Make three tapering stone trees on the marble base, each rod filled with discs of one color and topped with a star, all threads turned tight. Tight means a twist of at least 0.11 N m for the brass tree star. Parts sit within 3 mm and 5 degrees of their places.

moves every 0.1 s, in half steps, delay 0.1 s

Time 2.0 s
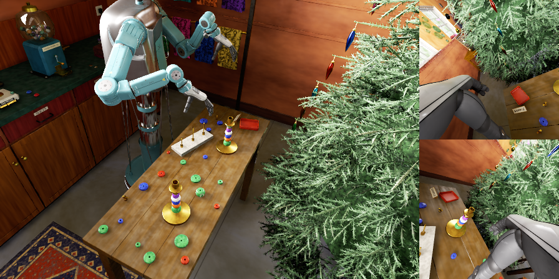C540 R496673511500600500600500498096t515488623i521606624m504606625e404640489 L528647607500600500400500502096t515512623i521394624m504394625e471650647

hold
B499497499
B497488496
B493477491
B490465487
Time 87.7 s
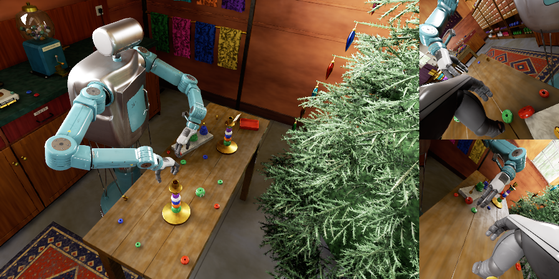C540 R463724448500600500573500568062t515508624i523585626m506585625e381654412 L479734500500600500552500585057t515489624i523417625m507416625e477682587

R495504462498512501500 L500538500e496510496
R498502483498506501500 L502518499e499500498
L503508501e501500497
L500504500500500500500e500502500
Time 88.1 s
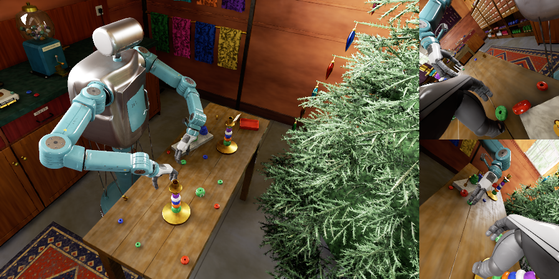C540 R462725442500600500577500564062t515508624i523585626m506585625e379654412 L479739500500600500552500585057t515489624i523417625m507416625e476683587

Le500502500
R500500500
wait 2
L501506502t500493500i500506500m500505500
L501516502t500487500i500511500m500511500
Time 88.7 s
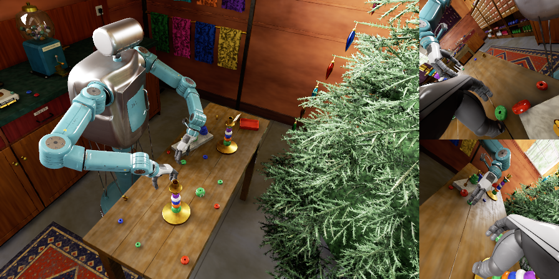C540 R462725442500600500577500564062t515508624i523585626m506585625e379654412 L479740500500600500552500585056t515488624i523418625m507417625e476684587

L501528502t500487500i500512500m500512500
L500534500t500489500i500512500m500511500
L500530500t500501500i500501500m500500501
L500520500t500496499i500502500m500502500
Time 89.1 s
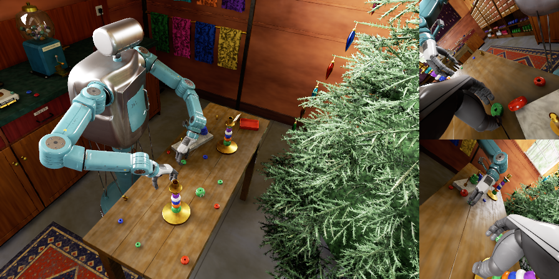C540 R462725442500600500577500564062t515508624i523585626m506585625e379654412 L479745500500600500552500585030t515476624i523431625m506430625e474687586

L500510500t500498500i500504500m500504500
Lt500496500i500505500
Lt500496500m500505500
Lt500498500i500501500m500500499
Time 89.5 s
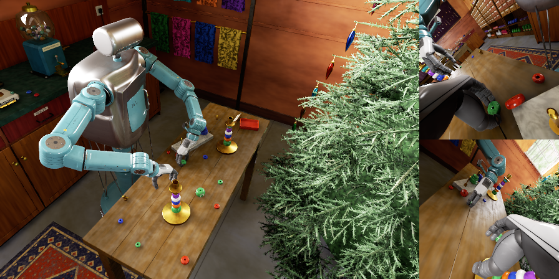C540 R462724443500600500577500564062t515508624i523585626m506585625e379654412 L479747500500600500552500585028t515475625i524433626m506433625e474687586

Lt501494499i500502499m500501499
hold
Lt500492498i500504499m500503499
Lm500503500
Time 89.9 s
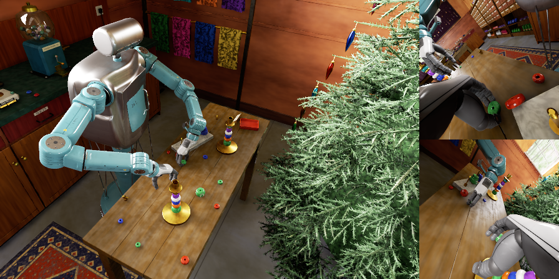C540 R462725443500600500577500564062t515508624i523585626m506585625e379654412 L479747500500600500552500585027t515475624i524433625m507433625e474687586

hold
hold
hold
L501500502t501493499
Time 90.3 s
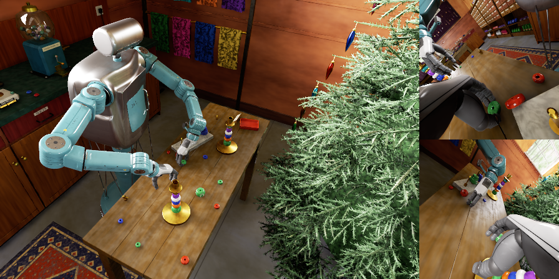C540 R462725443500600500577500564062t515508624i523585626m506585625e379654412 L479747500500600500552500585026t515474624i524433625m507433625e474687586

L501492502
L499476503
L503452510
L507434523
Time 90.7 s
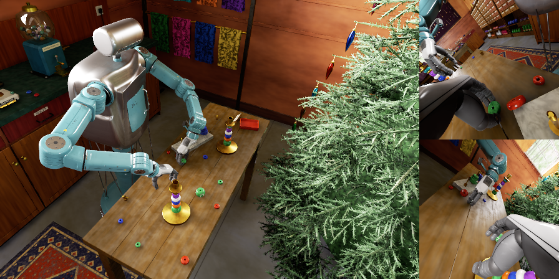C540 R462725442500600500577500564062t515508624i523585626m506585625e379654412 L479740501500600500552500585026t515474624i524433625m507433625e475685588

L515426553
L521426579e528464580
L526428594
L528428598
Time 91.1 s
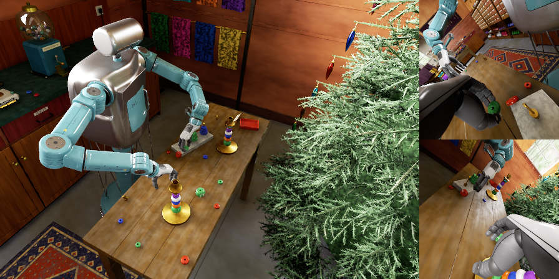C540 R462724442500600500577500564062t515508624i523585626m506585625e379654412 L483726515500600499552500585026t515474624i524433625m507433625e481678603

L526430599
L526430594
L524438584
L518452569
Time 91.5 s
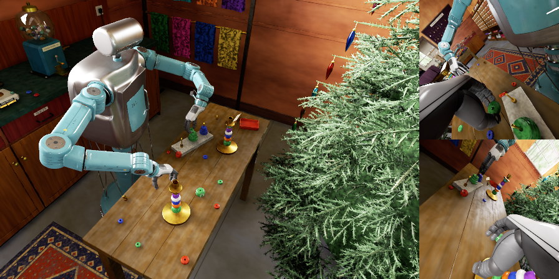C540 R462725443500600500577500564062t515508624i523585626m506585625e379654412 L489712535500600499552500586026t515474624i524433625m507433625e481672620

L512476543e497480535
L506494521
L502502508
L502504504
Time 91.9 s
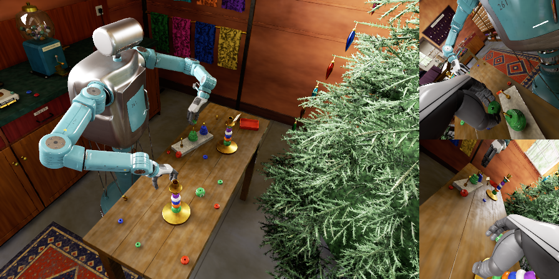C540 R462725442500600500577500564062t515508624i523585626m506585625e379654412 L490709541500600500552500585026t515474624i524433625m507433625e480670626

hold
hold
hold
L498512501
L496522502
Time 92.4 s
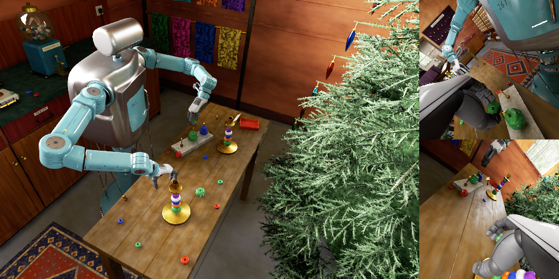C540 R462725442500600500577500564062t515508624i523585626m506585625e379654412 L490710541500600500552500585026t515474624i524433625m507433625e480670626

L496528502
L499526498
L500522500
L500514500
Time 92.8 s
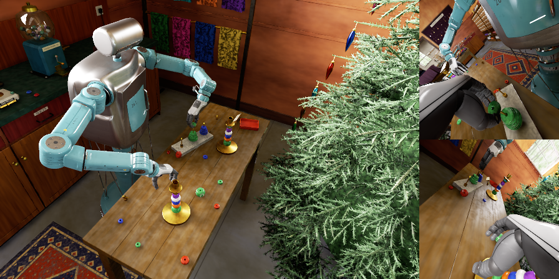C540 R462725442500600500577500564062t515508624i523585626m506585625e379654412 L490715541500600500552500585026t515474624i524433625m507433625e479673626

L500512500
L500514500
L500518500
L500520500
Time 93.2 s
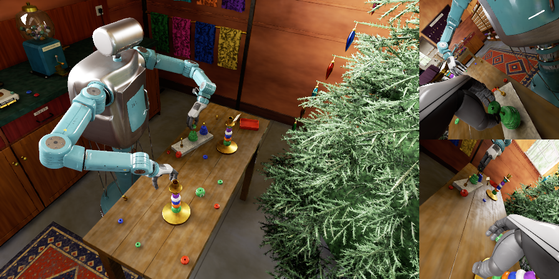C540 R462725442500600500577500564062t515508624i523585626m506585625e379654412 L490718541500600500552500585026t515474624i524433625m507433625e479674626

L500530500
L500538500
L500534500
L500522500
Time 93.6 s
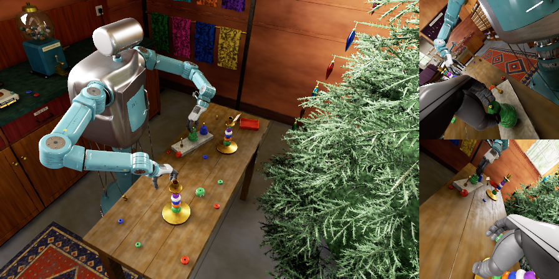C540 R462725442500600500577500564062t515508624i523585626m506585625e379654412 L490725541500600500552500585026t515474624i524433625m507433625e478678626

L500510500
L500504500
hold
hold
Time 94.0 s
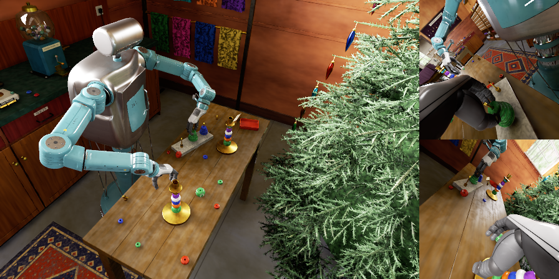C540 R462725442500600500577500564062t515508624i523585626m506585625e379654412 L490727541500600500552500585026t515474624i524433625m507433625e478678625

hold
R502502508503506501500 Lt501497499i499502499m500501499
R504502516506512504500 Lt500499500i500501500m500501500
R503504528511518508500 L500498500t500501500i500499500m500499500
R503506537514526511500 Lt500502500i500498500m500498500
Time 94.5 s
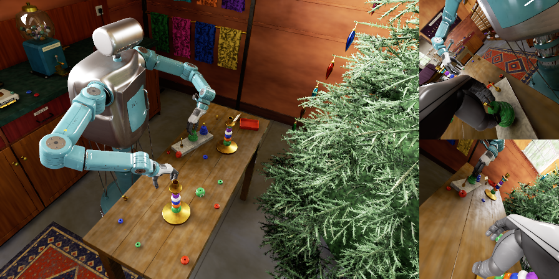C540 R463725445498600503581500559062t515508624i523585626m506585625e380654412 L490727541500600500552500585027t515475624i524433625m507433625e478678625

R504510549519534511500 L500498500t500502500i500497500m500497500
R504512558523540511500 L500496500t500503500i500497500m500497500
R505512564527544509500 L500486500t500508500i500492500m500491500
R503514565529546508500 L501472502t500511500i500489500m500488500
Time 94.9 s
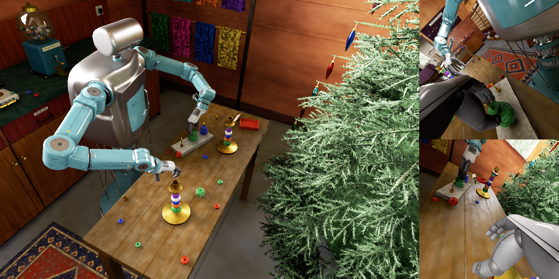C540 R463727456493598518593500537062t515508624i523585626m506585625e383656412 L490726541500600500552500585033t515478624i524429625m507430625e478678625

R503514565530548507500 L503446505500498500500
R501514566531548505500 L508430516500492500500m500495500
R501512564530546501500 L521446552500478500500e492466555
R501512564529544499500 L538474591500462500500e471472590
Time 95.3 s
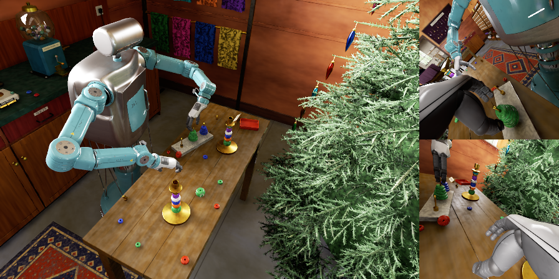C540 R464730471499591540600500504062t515508624i523585626m506585625e385659412 L491714544500600500548500588053t515487624i524419625m507419625e478672631

R501512564528546497500 L547492613500452500500
R501512566529546495500 L550498618500450500500
R501514566530548489500 L550500618501450502500
R501514566530548488500 L550500620501450502500
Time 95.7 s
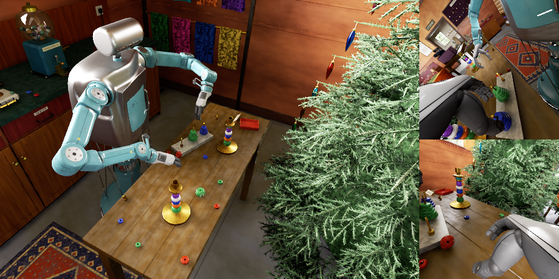C540 R465733487520580557595500467062t515508624i523585626m506585625e389670414 L502712571500600500511500599053t515488624i524419625m507419625e467668652

R501512569529546486500e526592534 L550500620500450500500
R500512567526544485500e525598546 L550500620500448500500
R501518560522540485500 L550506618500448500500
R500522549516534488500 L550510614502452499500
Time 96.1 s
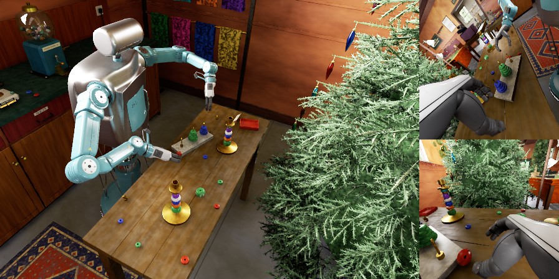C540 R465734500543566561582500442062t515508624i523585626m506585625e393690423 L512712593500600499478501598053t515488624i524419625m507419625e454664665

R498524532509522491500 L537534589502464499500
R500522513504510496500 L523558556500476500500
R501516502 L510558524
R500508500 L504540507502496499500
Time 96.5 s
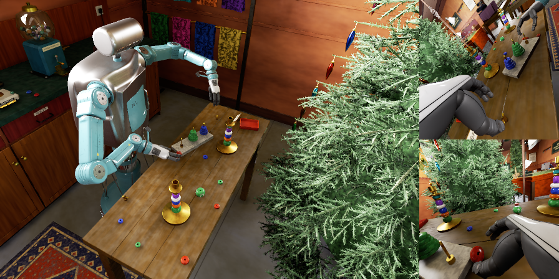C540 R466739505555560558573500431062t515508624i523585626m506585625e393699430 L518722609500600499456500590053t515488624i524419625m507419625e450664668

R500504500 L502520499e504498498
hold
hold
hold
